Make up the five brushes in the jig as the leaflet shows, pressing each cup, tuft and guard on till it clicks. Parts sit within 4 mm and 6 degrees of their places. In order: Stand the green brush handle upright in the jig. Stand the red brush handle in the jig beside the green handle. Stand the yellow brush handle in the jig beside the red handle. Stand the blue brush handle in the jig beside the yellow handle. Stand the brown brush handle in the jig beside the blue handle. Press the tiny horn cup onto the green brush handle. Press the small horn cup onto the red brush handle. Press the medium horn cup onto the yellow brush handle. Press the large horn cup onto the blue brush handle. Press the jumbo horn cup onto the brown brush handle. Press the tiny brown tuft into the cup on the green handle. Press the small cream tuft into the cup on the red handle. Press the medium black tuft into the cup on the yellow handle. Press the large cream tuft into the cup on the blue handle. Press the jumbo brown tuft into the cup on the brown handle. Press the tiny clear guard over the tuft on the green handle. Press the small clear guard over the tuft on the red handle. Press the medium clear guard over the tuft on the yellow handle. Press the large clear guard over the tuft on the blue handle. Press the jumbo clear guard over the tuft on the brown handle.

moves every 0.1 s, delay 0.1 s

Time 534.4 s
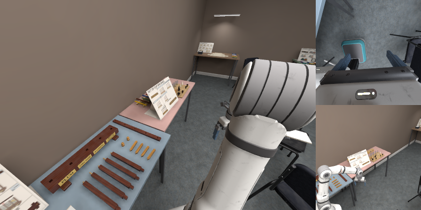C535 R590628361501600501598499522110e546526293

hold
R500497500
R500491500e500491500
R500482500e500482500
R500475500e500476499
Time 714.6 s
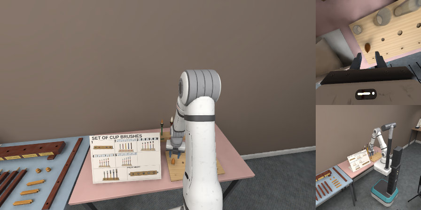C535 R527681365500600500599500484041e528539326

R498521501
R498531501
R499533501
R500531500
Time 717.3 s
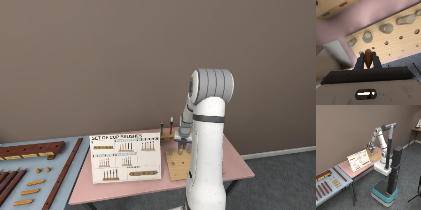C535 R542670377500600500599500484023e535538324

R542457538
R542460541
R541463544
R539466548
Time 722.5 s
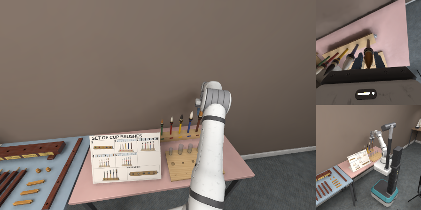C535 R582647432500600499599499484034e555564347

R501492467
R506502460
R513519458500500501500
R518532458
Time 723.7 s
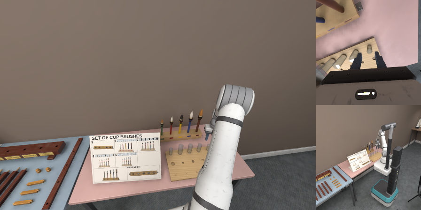C535 R595681395500600500599500484039e566557337

R501511498
hold
hold
hold
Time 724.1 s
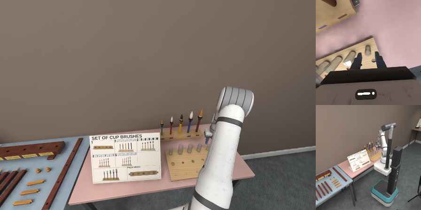C535 R596685394500600500599500484039e566559338

hold
R499512501
R499524501500501501500
R499532501
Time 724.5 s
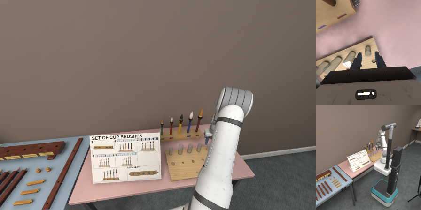C535 R595689394500600500599500483039e567561340

R500530501
R500522500
R500512500
R500504500
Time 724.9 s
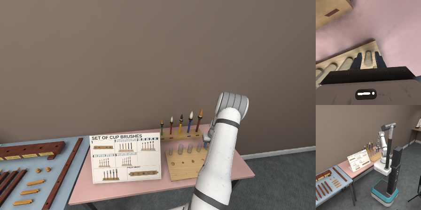C535 R595698394499600500599501483039e569567343

hold
hold
R500500500500500500461
hold
hold
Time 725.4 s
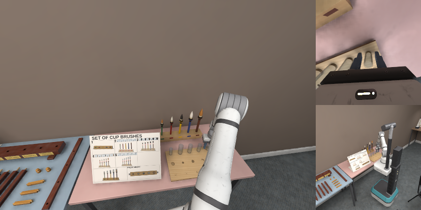C535 R595699395499600500599501483036e569568344

hold
hold
hold
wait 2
R500488500
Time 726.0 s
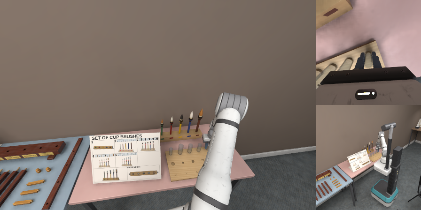C535 R595699395499600500599501483022e569568344

R498475500
R492462501
R484457501
R475455503
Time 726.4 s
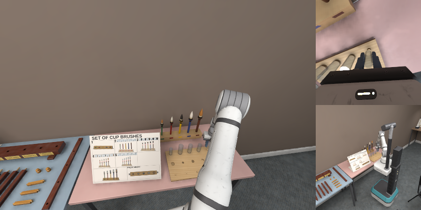C535 R594690395500600500598501483022e567562341

R468455503
R460454504
R455453505
R452453507
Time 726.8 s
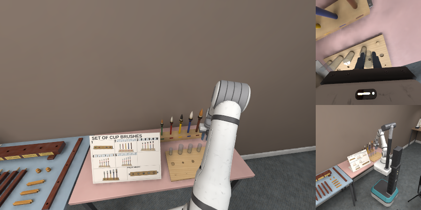C535 R582672396500600500599500483022e557550333

R450454508
R449456510
R447459512
R445463515
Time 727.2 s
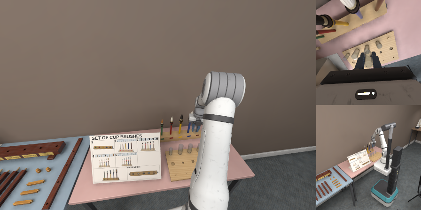C535 R559651399500600500599500483022e541539325

R443468517499500500500
R442475522
R441483526
R443492529
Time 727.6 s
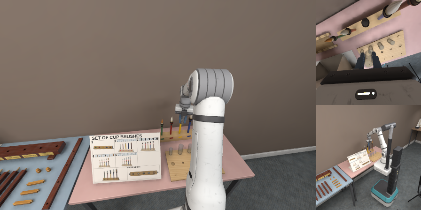C535 R539640405500600500598500483022e534538324

R445499530
R451504528
R458507524
R472509517
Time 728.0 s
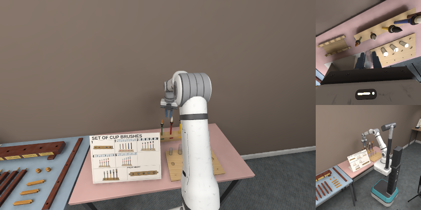C535 R517638417500600499598500483022e524544332

R484511509
R493507504
hold
hold
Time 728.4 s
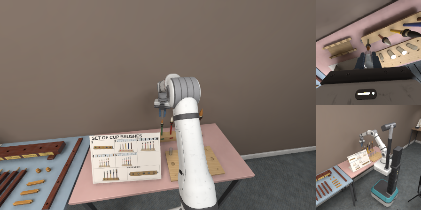C535 R508642422500600500598500483022e520549337

hold
hold
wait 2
R501512500
R501524500
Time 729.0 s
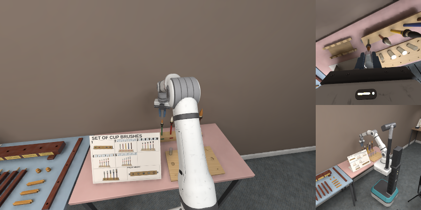C535 R508642422500600500599500483022e520549337

R501531500
R500528499
R500519499
R500510500
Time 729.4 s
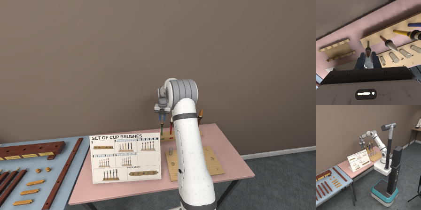C535 R508654422500600500599500483022e520553341

R500503500
hold
hold
hold
R500500500
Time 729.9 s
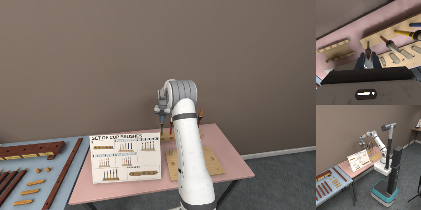C535 R508655422500600500599500483022e520553341

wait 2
R500501500
R500502499
R500503499
R500503500
R500504500
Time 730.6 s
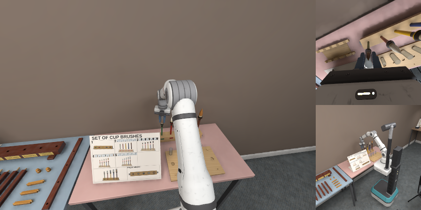C535 R508656422500600500599500483022e520553341

R500504500
hold
hold
hold
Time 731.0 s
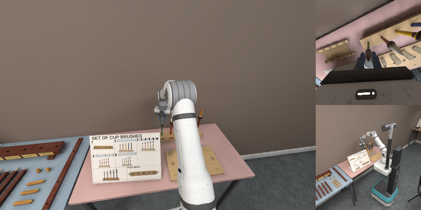C535 R508657422500600500599500483022e520554342

R500503500
R500507500
R500510500
R500510499
R500511499
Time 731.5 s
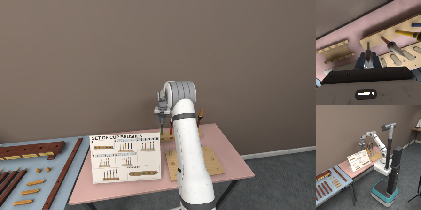C535 R508659422499600500599501483022e520554343

hold
R500505500
R500500500
R500497500
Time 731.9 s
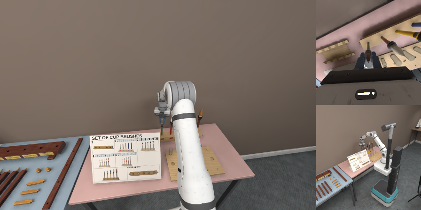C535 R508659422500600500599500483022e520554343

R500495500
hold
hold
hold
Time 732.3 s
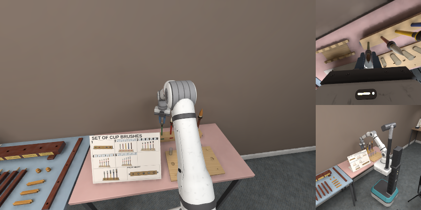C535 R508657422500600500599500483022e520554342

hold
hold
R500502500
R500504500500500500510
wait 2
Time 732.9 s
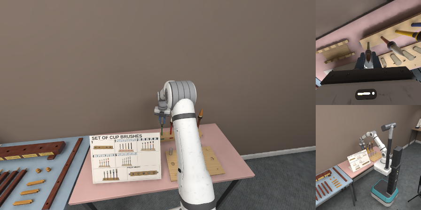C535 R508659422500600500599500483022e520554343

hold
hold
hold
R498494489500500500510
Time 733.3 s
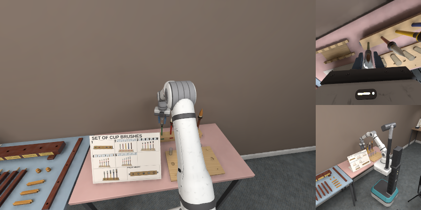C535 R508659422500600500599500483032e520554343

R498490478
R502494466
R509506459
R518522455
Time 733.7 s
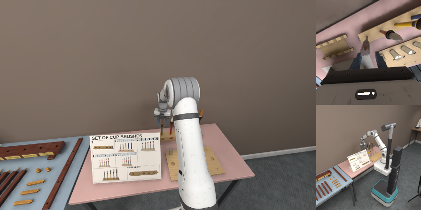C535 R508657412500600500599500483042e520549337

R524532454
R526535456
R524534461
R521532466500500499500
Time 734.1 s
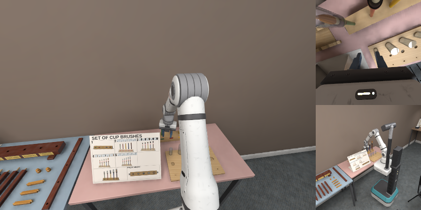C535 R518669394499600500599501483042e524544332

R517531471
R511526481
R506520490
R502511497
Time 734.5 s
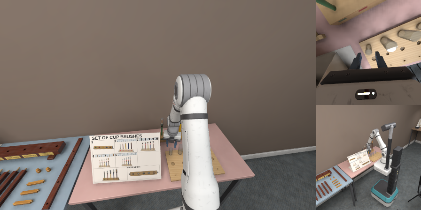C535 R524682384500600500599500483042e527546334

R501504499
hold
hold
hold
R499508501
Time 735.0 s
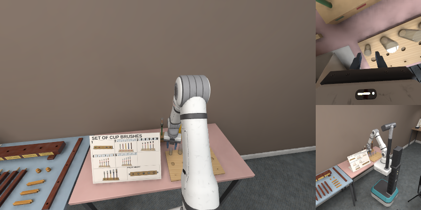C535 R524683384500600500599500483042e527546335

R499517502
R499526501
R500529500
R500528499
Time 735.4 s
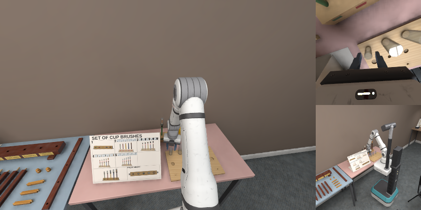C535 R524690384500600500599500483042e526552341

R500523500
R500514500
R500507500
hold
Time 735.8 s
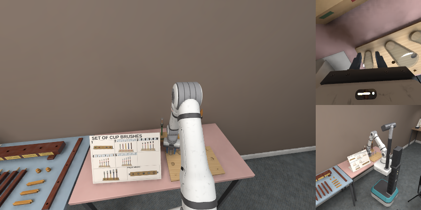C535 R524699384500600500599500483042e526557345

hold
hold
R500500499500500500460
hold
hold
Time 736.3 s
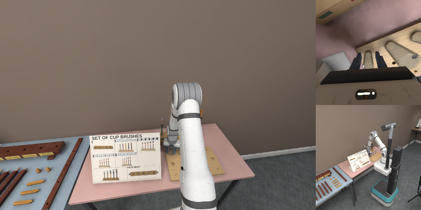C535 R524699384500600500599500483042e526557345

hold
hold
hold
hold
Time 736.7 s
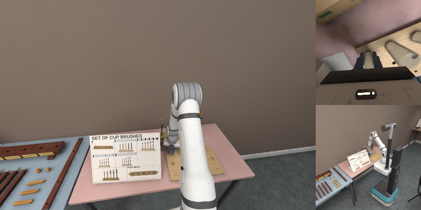C535 R524699384500600500599500483025e526557345

hold
R500488500
R500475501
R501463505
R501457509
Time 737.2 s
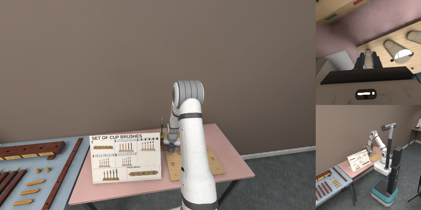C535 R524691385500600500599500483025e526551340

R501453515
R501450518
R502447523
R502444528
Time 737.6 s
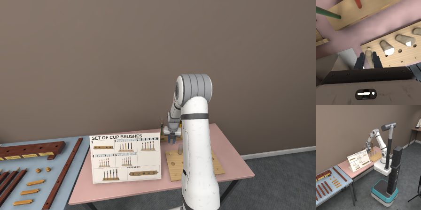C535 R524673391500600500599500483025e527545333

R502443532
R502445534
R503448538
R503453542
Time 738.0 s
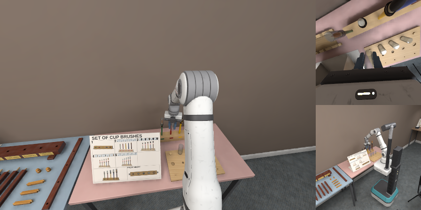C535 R525650404500600500599500483025e528540327

R503464544
R503476542
R502491532
R502501520
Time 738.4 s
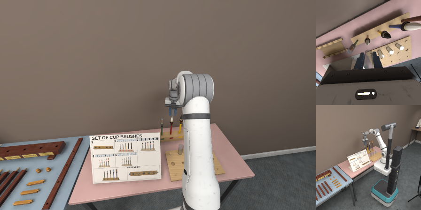C535 R526637422500600499598500483025e529546335

R501504508
R500502503
hold
hold
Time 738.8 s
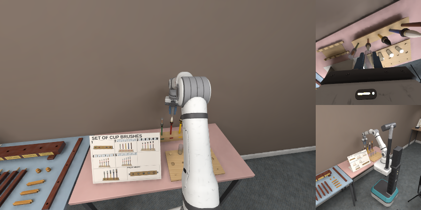C535 R527638424500600500599500483025e529548337

hold
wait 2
R500513500
R501526501500500501500
R501534501
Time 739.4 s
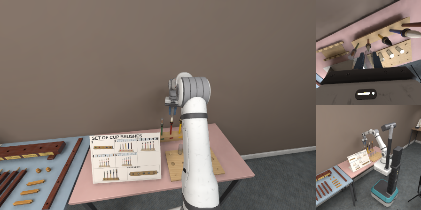C535 R526641424500600500599500483025e529549338

R501532500
R500523499
R500512499
R500504500
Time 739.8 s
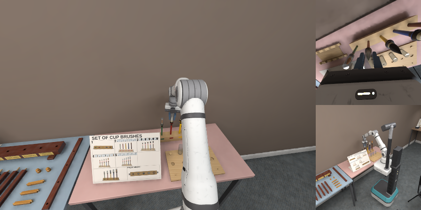C535 R527652424499600500599500483025e529553342

hold
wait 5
R500501499
R500502499499500500500
R500503499
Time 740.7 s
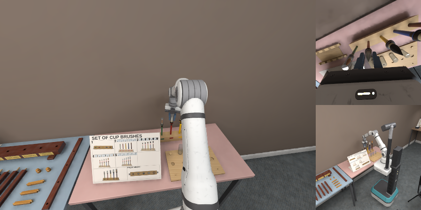C535 R527653424500600500599500483025e529553342

R500503500
R500504500
R500503500
R500502500
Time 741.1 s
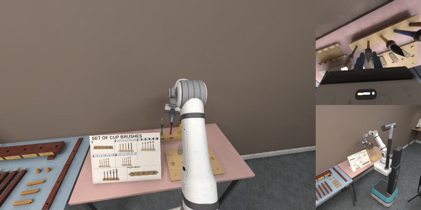C535 R527654424500600499599500483025e529554343

R500501499
hold
hold
hold
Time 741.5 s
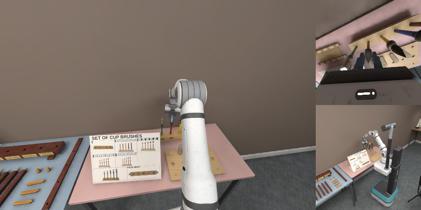C535 R527655424500600499599500483025e529554343

R500503500
R500506500
R500510500
R500510500
R500511499
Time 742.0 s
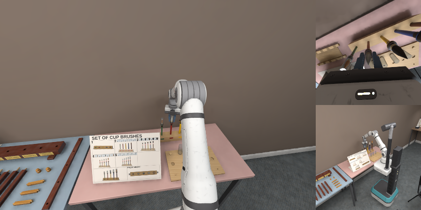C535 R527656425500600499599500483025e529554344

R500510500
R500504499
R500499500
R500497500
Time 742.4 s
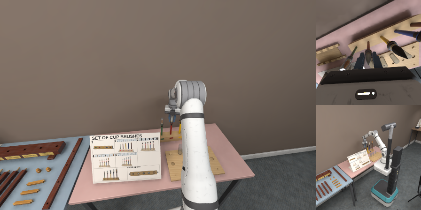C535 R527656424500600500599500483025e529554343

R500495500
R500495499
hold
hold
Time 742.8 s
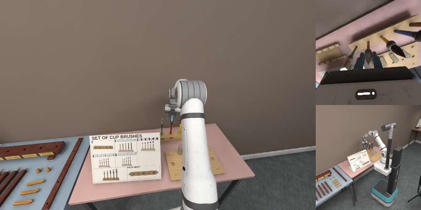C535 R527655424500600499599500483025e529554343

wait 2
R500502500
R500504500500500500510
hold
R500501499
hold
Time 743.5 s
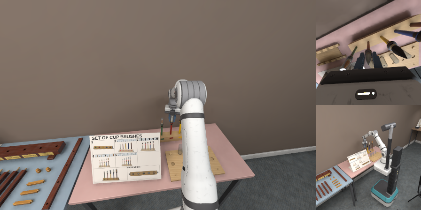C535 R527656424500600499599500483026e529554343

hold
hold
R498495491500500500510
R498490480
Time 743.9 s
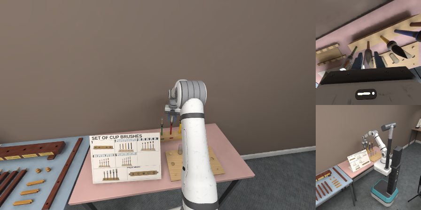C535 R527656424500600499599500483039e529554343

R504490468
R513497462
R527509461
R538518462
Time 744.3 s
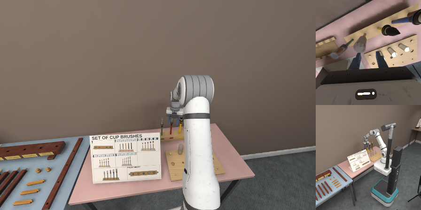C535 R530654411500600500599500483045e530546335

R546524464
R549525467
R552525473
R554525479
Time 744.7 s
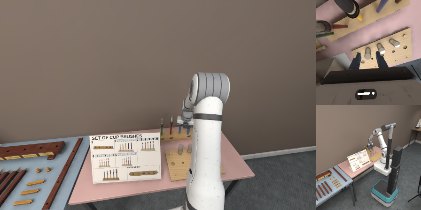C535 R548663397499600499599500483045e538543330

R553524486
R550523491
R543522495501500499500
R536523497
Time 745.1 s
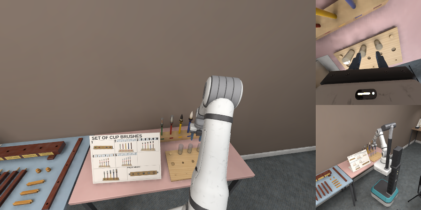C535 R569673392499600499599500483045e549546332

R523521498
R512517499
R504509499
hold
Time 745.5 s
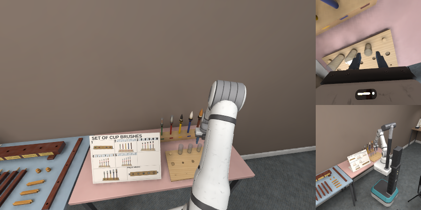C535 R578681391500600500599500483045e556552336

hold
hold
hold
R500509501
R499519501
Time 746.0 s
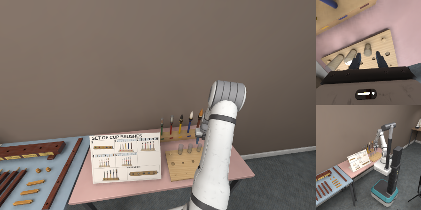C535 R578682392500600500599500483045e557552337

R499529501
R500532501500501500500
R500530500
R500525500
